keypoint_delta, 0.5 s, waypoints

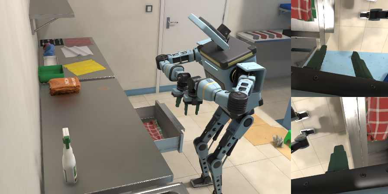R 257 983 1778, -13 99 -4, -94 -14 -32, 0. L 316 913 1558, 0 100 -1, 99 0 14, 58. Base. Camera 1887, 2 46 89, 100 -3 0

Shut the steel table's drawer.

R503530500492500497493498497 L500500500 B500500500
